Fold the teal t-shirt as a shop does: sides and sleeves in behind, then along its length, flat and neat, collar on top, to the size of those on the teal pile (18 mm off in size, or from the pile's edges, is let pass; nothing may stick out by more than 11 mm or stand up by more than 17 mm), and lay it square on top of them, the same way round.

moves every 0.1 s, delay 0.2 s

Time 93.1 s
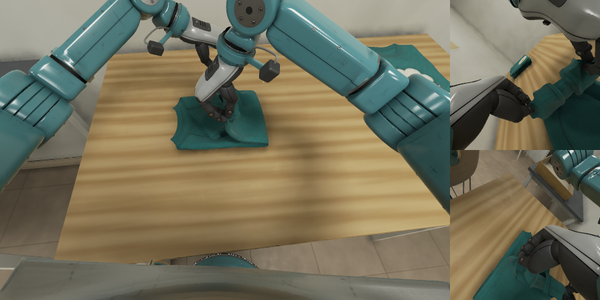C559 R499591326531595501405531497000t514545622i521554625m502553625e567560300 L495592364520598503404520483000t519457623i522442627m506452622e422563304

R491507499501500494500 L490508499501500494500
R491507499501500493500 L490508500501500493500
R490509500500500493500 L491509500501500493500
R489510500500500493500 L490510500501500494500
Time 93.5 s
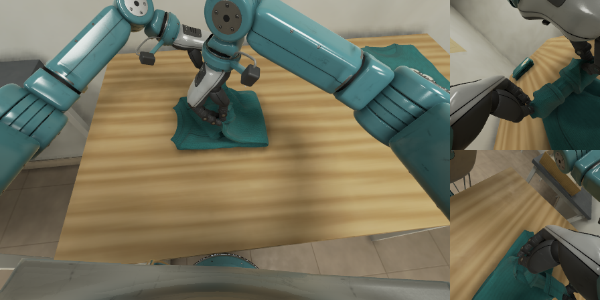C559 R496594326539592502408539497000t514545622i521554625m502553625e562558301 L492594364527596505405528483000t519457623i522442627m506452622e418567301

R490511499500500493500 L491510500501500494500
R491511499501500493500e482492501 L491510499501500494500
R492511500501500493500e484490500 L491511499501500495500
R492511500500500494500e484492500 L492511500501500495500
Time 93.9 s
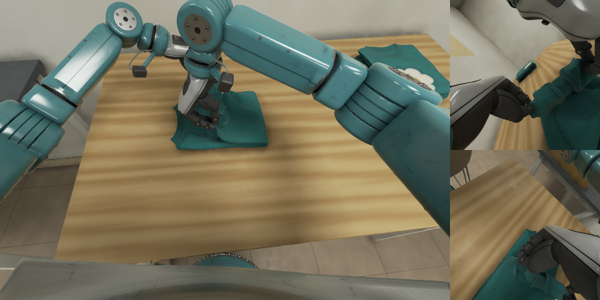C559 R492598326549587501413549497000t514545622i521554625m502553625e554557302 L488598364537593506409537484000t519457623i522442627m506452622e416572298

R492511499500500494500e484495499 L493511500501500495500
R493511500501500494500e484495499 L494511500501500495500
R494510500501500495500e486495498 L494510500501500496500
R495510500500500496500e487496498 L495510499500500496500
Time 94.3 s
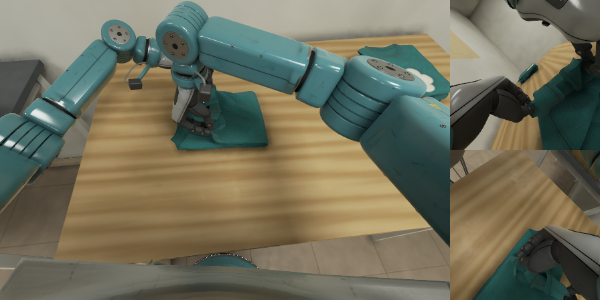C559 R489603326557582502418557497000t514545622i521554625m502553625e546554302 L485603363544590508412544484000t519456623i522441627m506452622e414576294

R496509500500500496500 L496508500500500497500
R497508500500500496500 L497509500501500497500
R497507500500500497500 L498507500
R497506500501500498500 L498505500500500498500
